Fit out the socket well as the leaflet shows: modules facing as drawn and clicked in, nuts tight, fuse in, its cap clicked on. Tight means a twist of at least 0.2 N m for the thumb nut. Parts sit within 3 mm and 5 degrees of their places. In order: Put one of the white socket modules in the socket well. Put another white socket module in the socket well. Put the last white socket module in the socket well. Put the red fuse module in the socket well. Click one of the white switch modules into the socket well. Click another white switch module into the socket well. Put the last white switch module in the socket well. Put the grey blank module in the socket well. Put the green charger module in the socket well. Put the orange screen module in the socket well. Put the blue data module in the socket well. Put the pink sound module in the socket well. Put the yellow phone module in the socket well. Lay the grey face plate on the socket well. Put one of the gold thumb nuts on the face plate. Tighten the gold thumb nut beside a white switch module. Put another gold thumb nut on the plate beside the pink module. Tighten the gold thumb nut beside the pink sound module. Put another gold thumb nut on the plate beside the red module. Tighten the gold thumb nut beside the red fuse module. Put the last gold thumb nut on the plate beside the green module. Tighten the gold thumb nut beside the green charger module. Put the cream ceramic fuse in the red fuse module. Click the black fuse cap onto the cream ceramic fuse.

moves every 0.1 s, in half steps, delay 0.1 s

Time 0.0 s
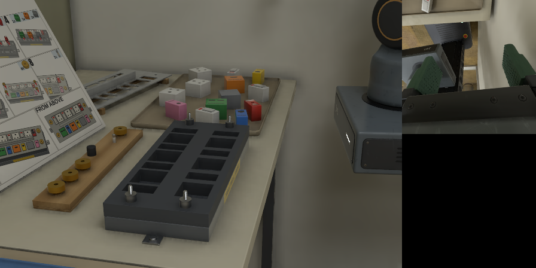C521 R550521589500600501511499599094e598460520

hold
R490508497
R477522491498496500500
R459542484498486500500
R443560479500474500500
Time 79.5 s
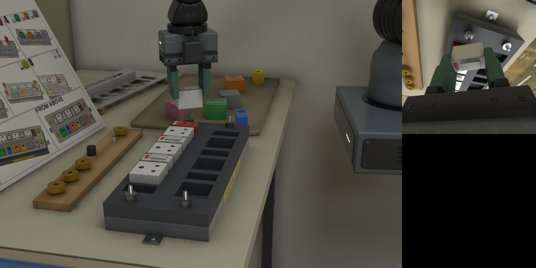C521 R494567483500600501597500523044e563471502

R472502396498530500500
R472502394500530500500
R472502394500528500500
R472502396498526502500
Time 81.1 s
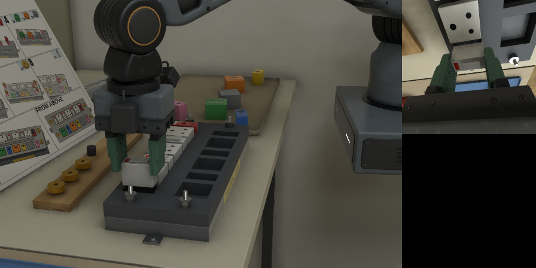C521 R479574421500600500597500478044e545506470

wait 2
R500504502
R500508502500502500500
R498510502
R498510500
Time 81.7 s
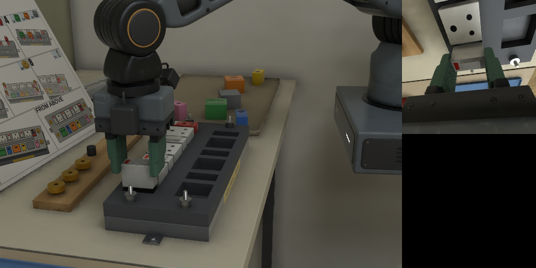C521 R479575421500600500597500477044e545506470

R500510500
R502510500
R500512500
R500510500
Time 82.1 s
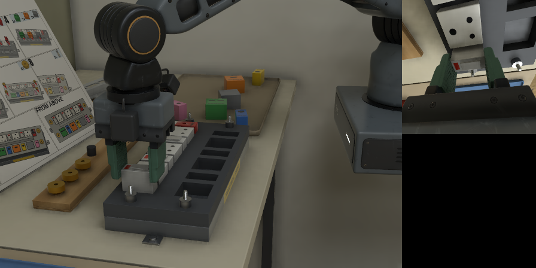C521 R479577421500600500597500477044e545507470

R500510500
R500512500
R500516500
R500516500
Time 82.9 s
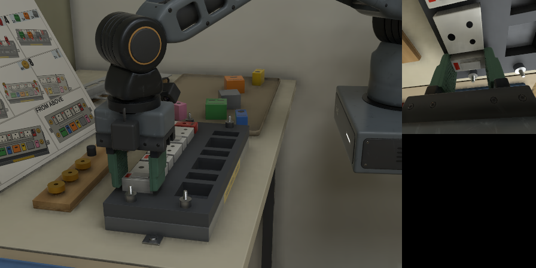C521 R478580421499600500597501477044e545508469

R500518500
R500508500
R500502500
R500498500
R500496500
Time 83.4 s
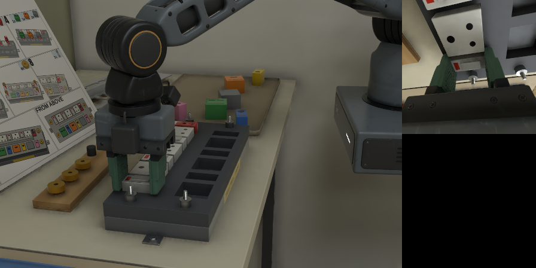C521 R478581421499600500597501477044e545509469

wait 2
R500496500498500498512
hold
R500496500500500500500
hold
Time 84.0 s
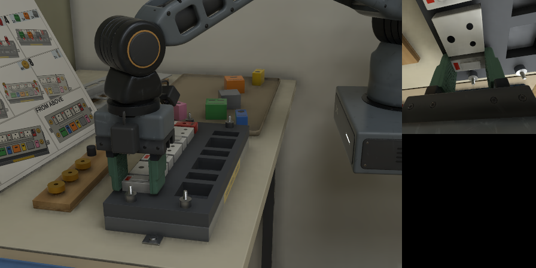C521 R478581421500600500597500477044e544509469

hold
hold
R500492500
R500470502
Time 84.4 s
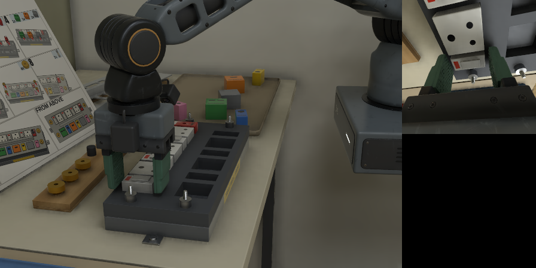C521 R478580421500600500597500477056e544509469

R507456518
R517456551
R525470582500498500500
R530486598500496500500
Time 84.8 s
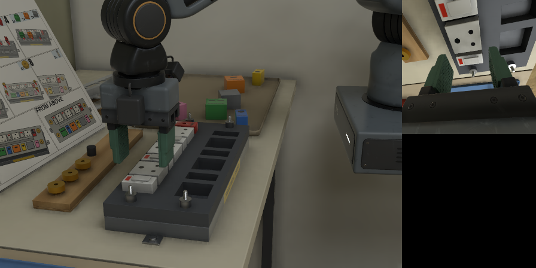C521 R481572428500600500597500477056e547500473

R534496602500494498500
R534498604500492498500
R532500604500490500500
R532500604502490500500
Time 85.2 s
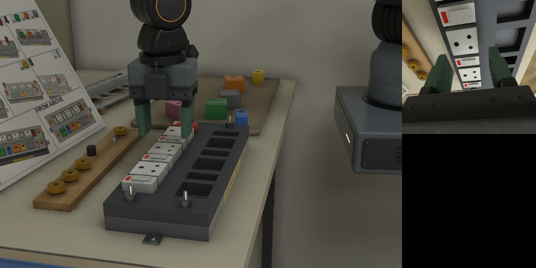C521 R488571450500600499598500482056e553484485

R534500604502490500500
R534500604500490500500
R532500604500490498500
R532498604502488498500
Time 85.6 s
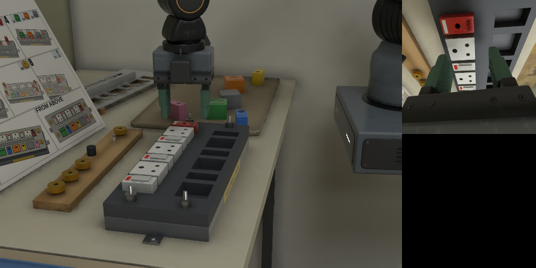C521 R495571473500600499599500490056e560474496

R532498602502488500500
R532500602500490500500
R532500604500490500500
R532500604502490500500
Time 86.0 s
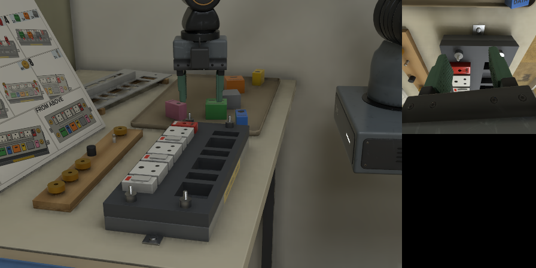C521 R502571495500600499600500498056e566469505

R532500604502490500500
R530500604502490500500
R532500604500490498500
R532500604500490498500
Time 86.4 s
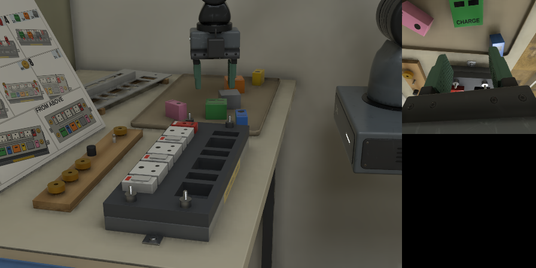C521 R508571518499600500600501506056e572466514

R530502602502490500500
R530506602
R525516586502496500500
R517532557
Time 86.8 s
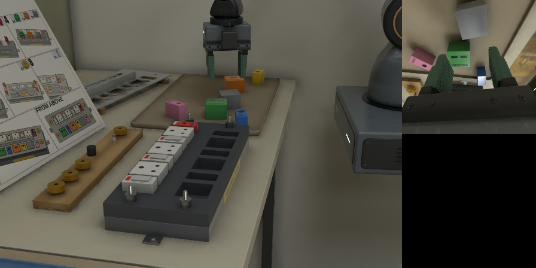C521 R515572540500600500599501511056e575465521

R508538531
R501532512
R500520504
hold
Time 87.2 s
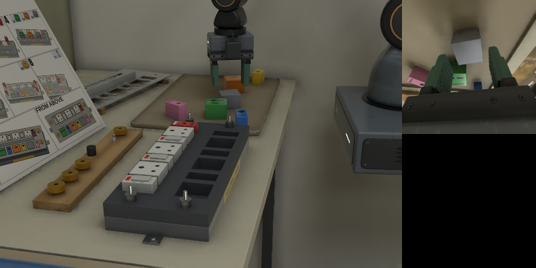C521 R517579546500600500599500512056e571467525

hold
R498500500
hold
R500506500
R498518500
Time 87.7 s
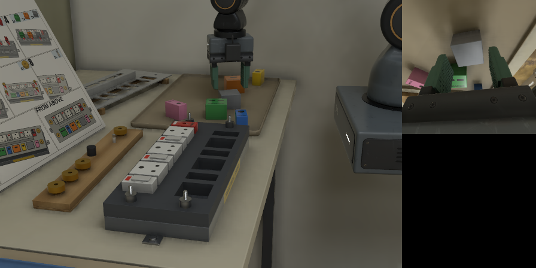C521 R517580546500600500599500512056e570467525

R498528500
R498528500
R500518500
hold
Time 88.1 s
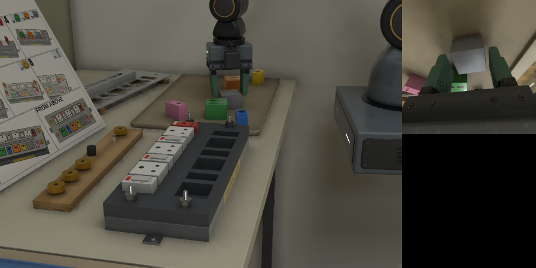C521 R516585546500600500599500512056e567469526

hold
R500500500500500500460
R500500502500500500460
R500500502500500500460
R500500500
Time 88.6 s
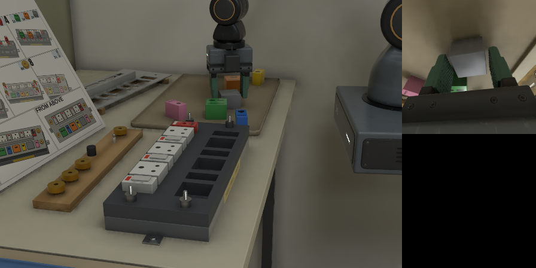C521 R516586546500600500599500512056e566470527

hold
R500500500500500500460
R500500500500500500490
R500500500500500500490
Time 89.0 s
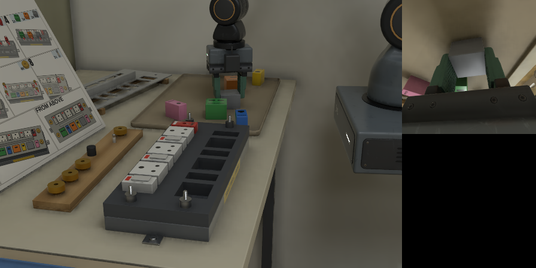C521 R516586546500600500599500512044e566470527

R500500500500500500490
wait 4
R500478500
R500450498
R499424488500502500500
R496414470
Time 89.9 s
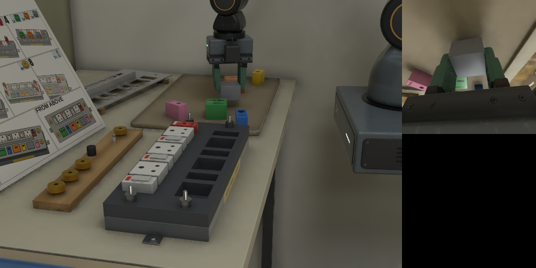C521 R517579545500600500599500512044e570468525

R494436438500506498500
R492468407498510498500
R489490391498514500500
R487498387500516500500
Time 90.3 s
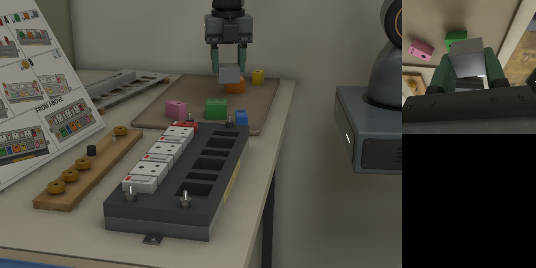C521 R515567530500600500600500506044e579463518

R489502387500516500500
R489502387498516500500
R489502389498516500500
R489502387498516500500
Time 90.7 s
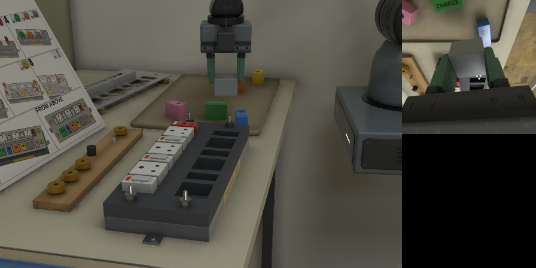C521 R513567506500600501600500494044e578463512

R487502385498516500500
R487500385498516500500
R489502387500516500500
R488506393500512500500
